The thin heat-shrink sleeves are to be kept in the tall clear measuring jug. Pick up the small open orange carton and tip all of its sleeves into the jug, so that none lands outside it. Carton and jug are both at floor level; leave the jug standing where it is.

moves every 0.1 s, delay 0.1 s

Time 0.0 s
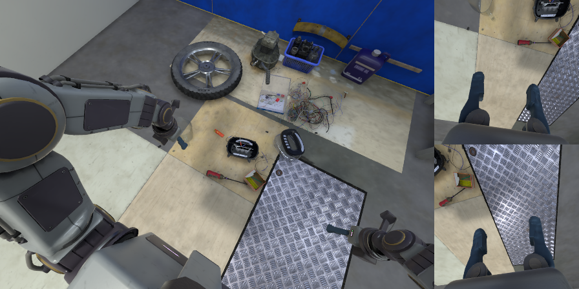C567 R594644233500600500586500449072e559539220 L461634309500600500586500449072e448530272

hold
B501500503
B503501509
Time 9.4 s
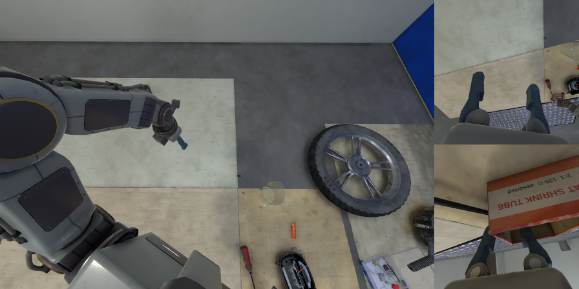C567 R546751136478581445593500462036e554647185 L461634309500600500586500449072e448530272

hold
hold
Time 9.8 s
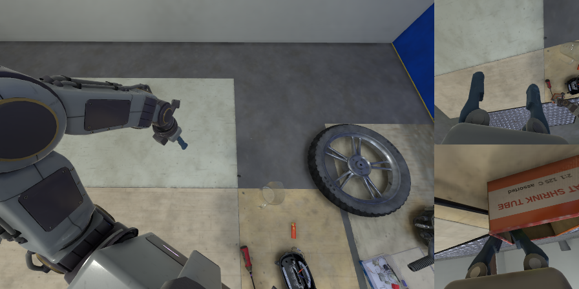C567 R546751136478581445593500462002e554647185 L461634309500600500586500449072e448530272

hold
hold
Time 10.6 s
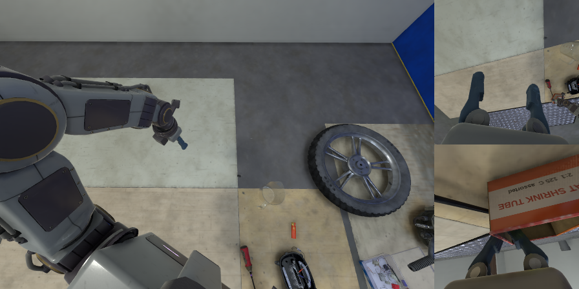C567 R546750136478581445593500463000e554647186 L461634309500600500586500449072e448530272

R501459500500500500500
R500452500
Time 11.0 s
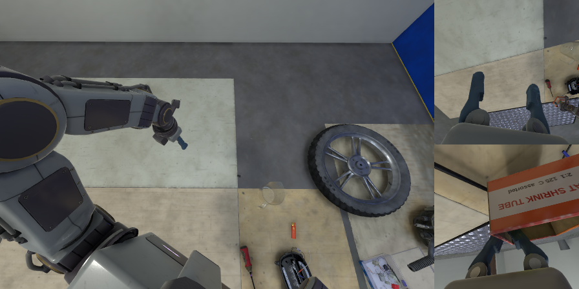C567 R547740136478581446593500463000e565641195 L461634309500600500586500449072e448530272

R499479499
hold
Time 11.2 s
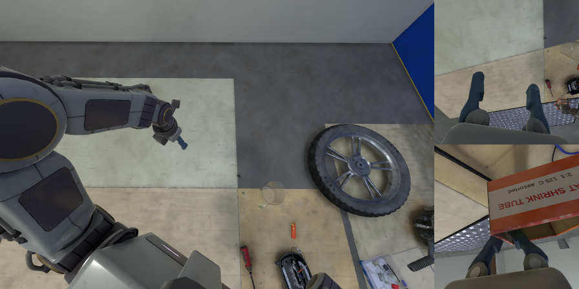C567 R546732136478581446593500463000e569637198 L461634309500600500586500449072e448530272

hold
hold
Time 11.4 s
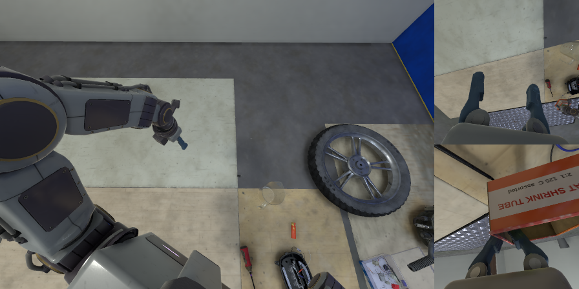C567 R546731136478581445593500463000e570636199 L461634309500600500586500449072e448530272

hold
R503489512501505501500
R507479525503510501500
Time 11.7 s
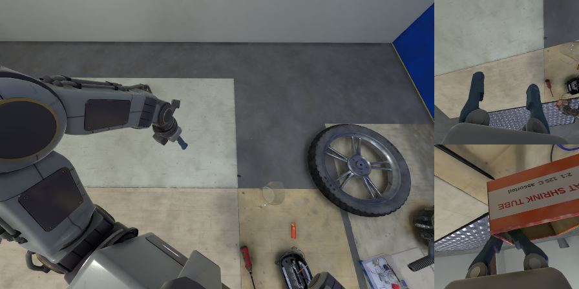C567 R546731136478581445593500463000e571636199 L461634309500600500586500449072e448530272

R511470542505515502500
R513467554505517502500
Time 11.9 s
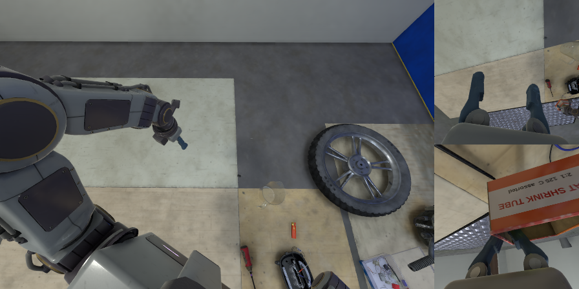C567 R547728139476581447591501459000e574633201 L461634309500600500586500449072e448530273

R514467562506518503500
R513469567506518503500e528448513
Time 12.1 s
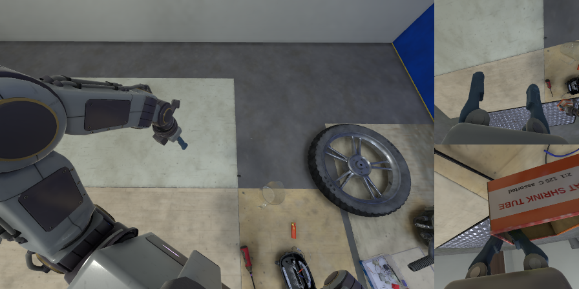C567 R549723146471583452587503452000e579626203 L461634309500600500586500449072e448530272

R512471569508517503500e525449508
R512472571511515503500
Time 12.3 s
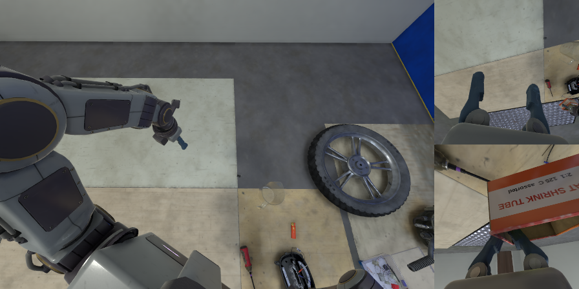C567 R551718156465584457582505444000e583618206 L461634309500600500586500449072e448530272

R513474572513514503500
R513475573514514503500
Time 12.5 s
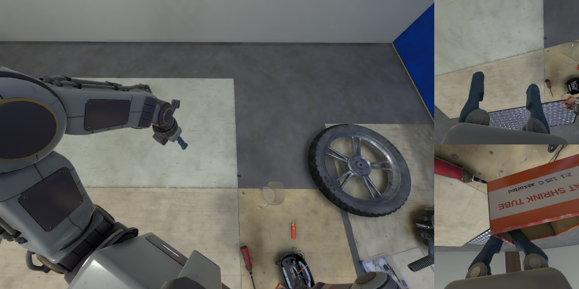C567 R553713167461585465577509437000e587610207 L461634309500600500586500449072e448530272

R513477574513514503500
R513478575513514502500
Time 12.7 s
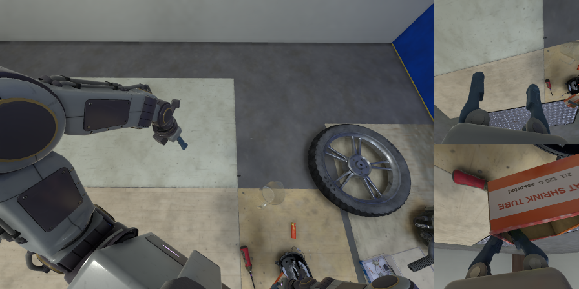C567 R556709178458587474572515433000e589603207 L461634309500600500586500449072e448530272

R513479576514513502500
R513481576514513501500
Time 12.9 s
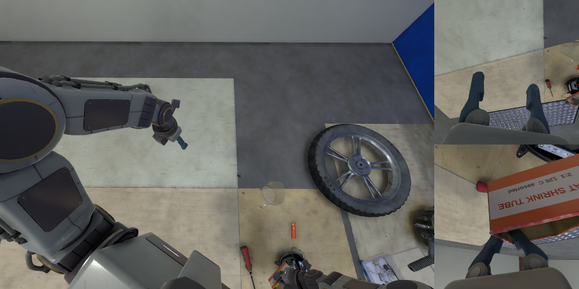C567 R557707186456588481568519429000e591597207 L461634309500600500586500449072e448530272

R514482576514513500500
R514483576513513499500
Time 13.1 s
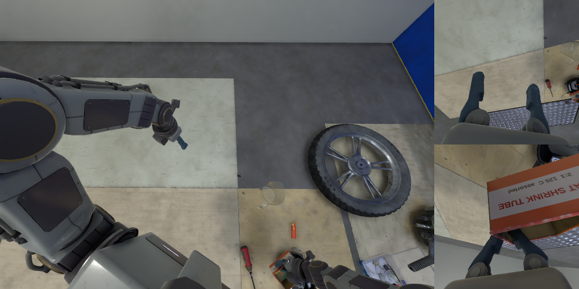C567 R559703198454588490563525426000e591593207 L461634309500600500586500449072e448530272

R514484576513513499500
R514486577514513499500
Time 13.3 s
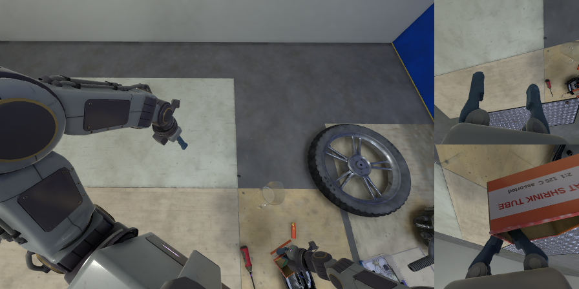C567 R562700213454589502557531424000e591590207 L461634309500600500586500449072e448530272

R514487577514514498500
R514488576514514497500
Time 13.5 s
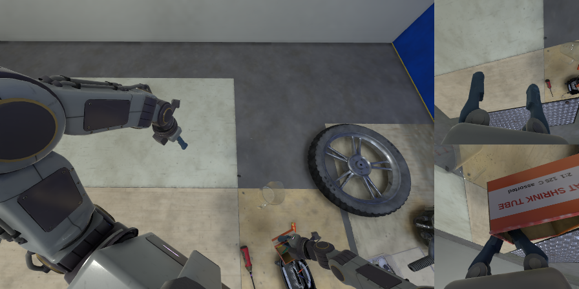C567 R564698225455589511552536422000e591588208 L461634309500600500586500449072e448530272

R514489576514515497500
R514490577515515496500
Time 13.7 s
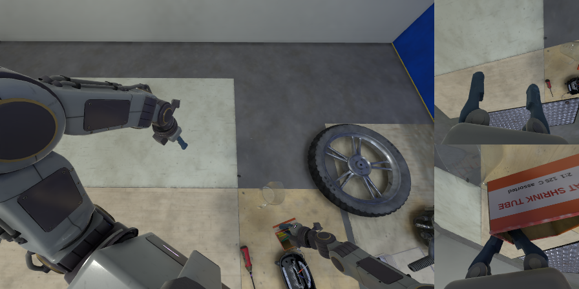C567 R566697234457588518548540422000e591588209 L461634309500600500586500449072e448530272

R514492578516516495500
R514492577516516494500
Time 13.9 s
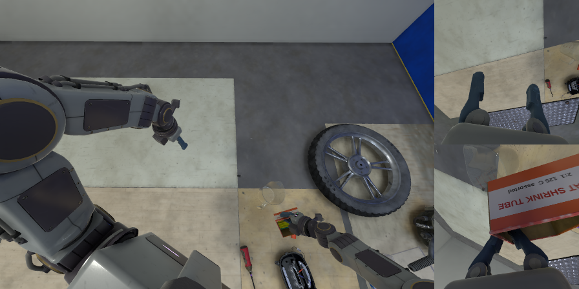C567 R569694248461587530541546421000e590589210 L461634309500600500586500449072e448530272

R513493576517517493500
R513493573517518492500
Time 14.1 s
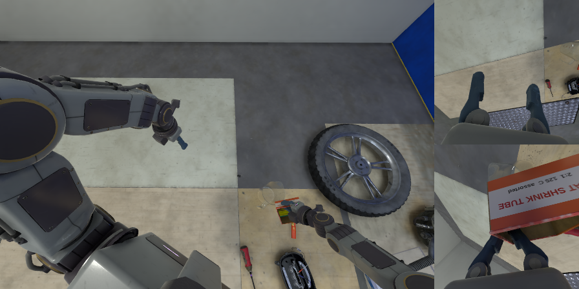C567 R571694258465585538537550422000e589591213 L461634309500600500586500449072e448530272

R512495566517519491500
R511497559517519490500
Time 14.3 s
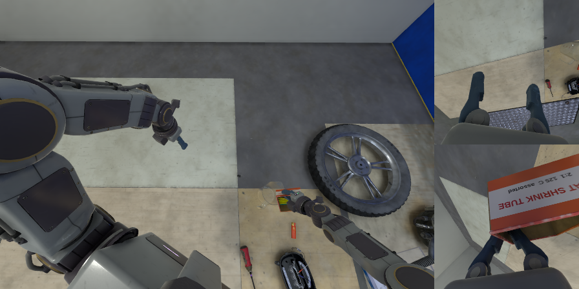C567 R573692272474582551531557424000e588593216 L461634309500600500586500449072e448530272

R509499548516519489500
R507501538516519488500
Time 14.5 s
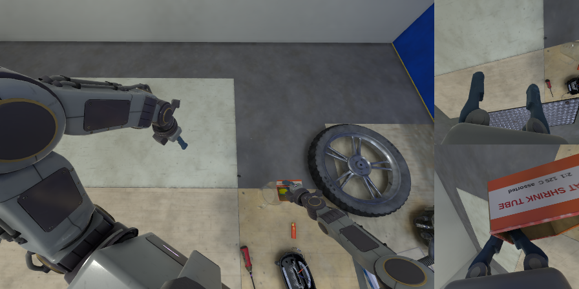C567 R575692282483578560526562426000e586596218 L461634309500600500586500449072e448530272

R505503525515519488500
R503505513515518487500
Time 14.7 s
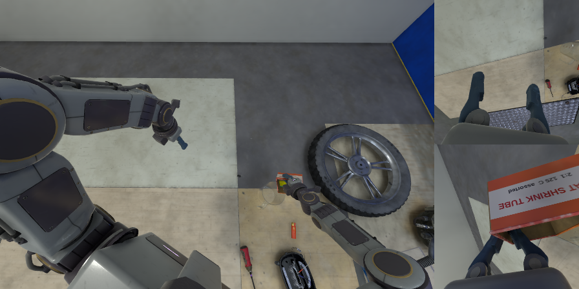C567 R577692289494574567523567429000e584599220 L461634309500600500586500449072e448530272

R498506502516514485500
R493507494517509483500
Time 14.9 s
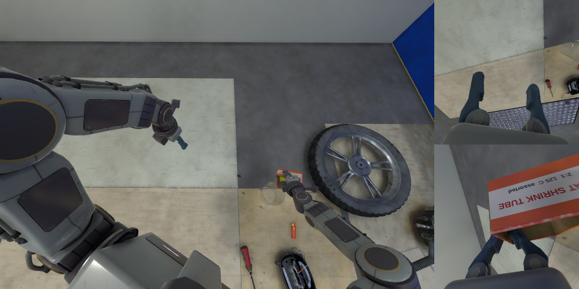C567 R577692292505568573521571432000e582602222 L461634309500600500586500449072e448530272

R489507489517505481500
R487507486518502480500
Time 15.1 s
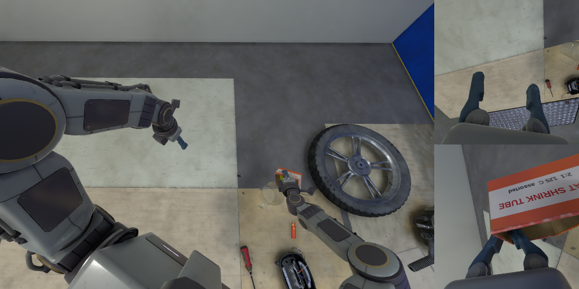C567 R577693292515561578523575437000e580606222 L461634309500600500586500449072e448530272

R486506485518501480500
R486504485518501480500e471543500
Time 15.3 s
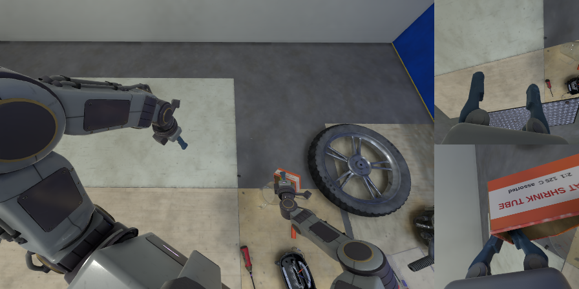C567 R575694291522552583530577444000e578611223 L461634309500600500586500449072e448530272

R485502484518500480500
R485500484518500480500
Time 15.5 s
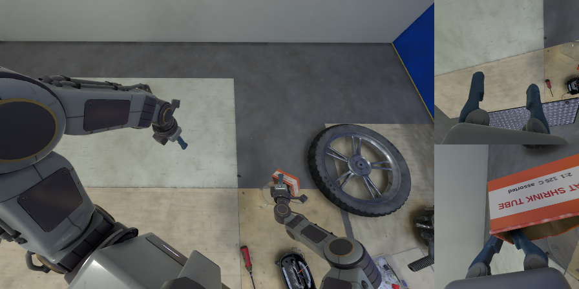C567 R573695289527541587538579451000e574616223 L461634309500600500586500449072e448530272

R484499484518500480500
R484498485518500481500
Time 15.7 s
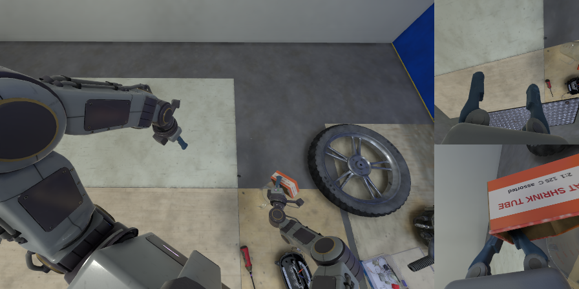C567 R571695287530533590544578457000e569623223 L461634309500600500586500449072e448530272

R484498486517500482500
R484498487516500484500
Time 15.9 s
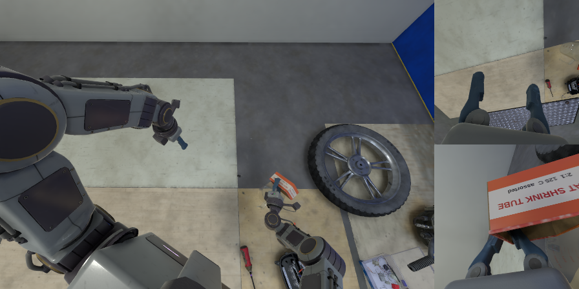C567 R569695285533521592553577464000e563630221 L461634309500600500586500449072e448530272

R485498488515500485500
R486498488514500485500
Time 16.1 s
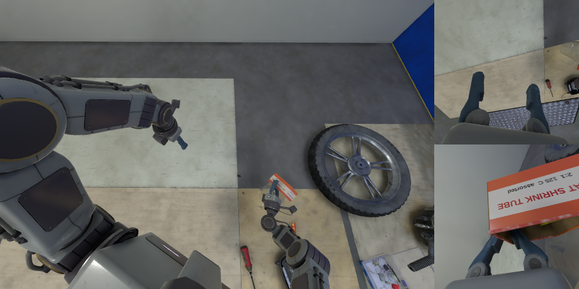C567 R567695282534507594562574472000e558636218 L461634309500600500586500449072e448530272

R487499488514501485500
R487500489513501486500e469523471
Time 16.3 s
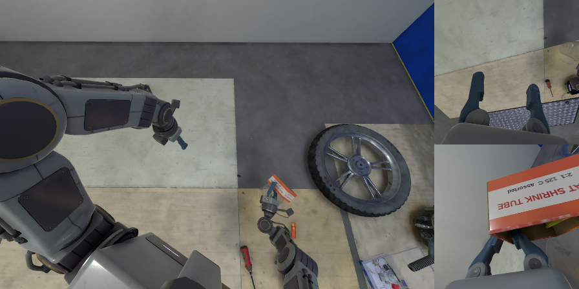C567 R565694281534497594568570478000e552641214 L461634309500600500586500449072e448530272

R488501490513501487500e475515480
R489502491512500488500e481508491
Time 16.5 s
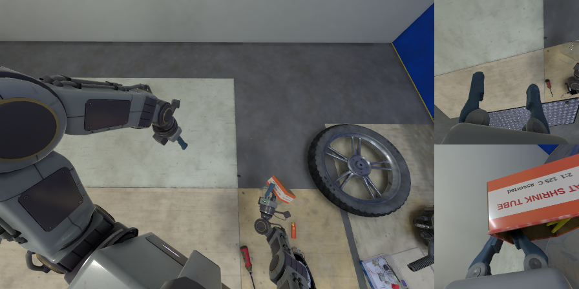C567 R563694279534487593573566482000e547645208 L461634309500600500586500449072e448530272

R491502494511500489500e484504499
R492501495509500490500e486501504
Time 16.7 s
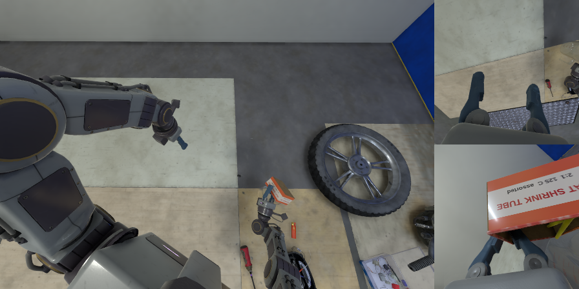C567 R561695277533479592577562486000e543647206 L461634309500600500586500449072e448530272

hold
R496500498503500496500
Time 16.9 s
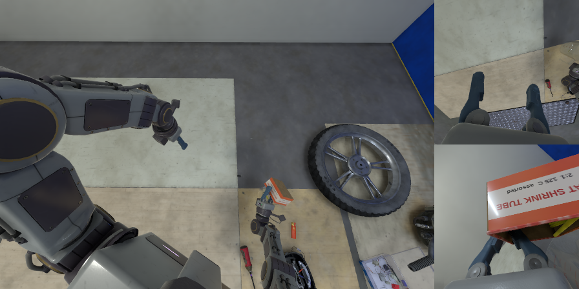C567 R560695276532473591580559489000e541647206 L461634309500600500586500449072e448530272

hold
hold
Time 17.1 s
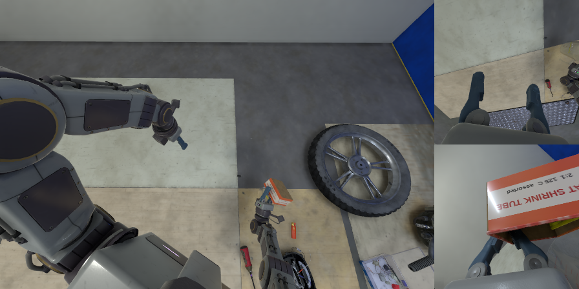C567 R559695276531469590582556491000e540647207 L461634309500600500586500449072e448530272

hold
hold
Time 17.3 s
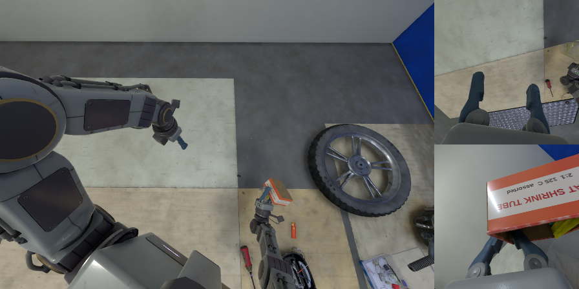C567 R559695276531468590583556491000e540647207 L461634309500600500586500449072e448530272

hold
hold
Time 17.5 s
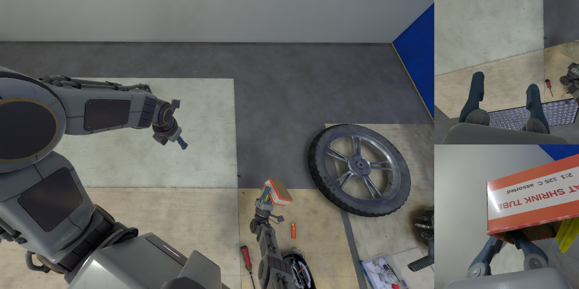C567 R559695276531468590583556491000e540647207 L461634309500600500586500449072e448530272

hold
hold
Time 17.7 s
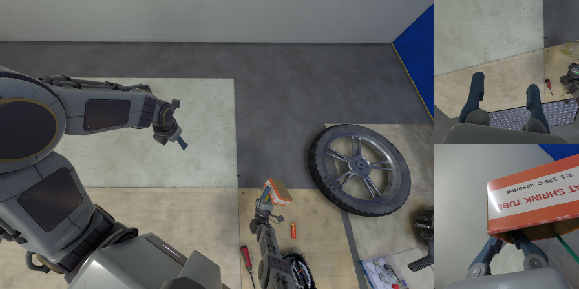C567 R559695276531468590583556491000e540647207 L461634309500600500586500449072e448530272

hold
hold
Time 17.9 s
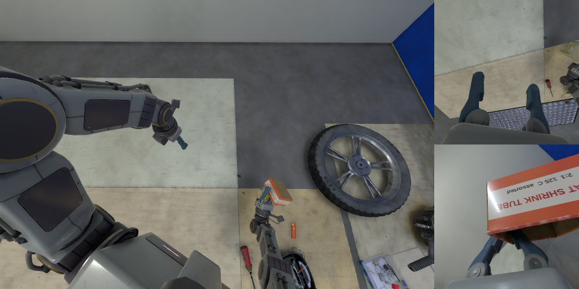C567 R559695276531468590583556491000e540647207 L461634309500600500586500449072e448530272

hold
hold
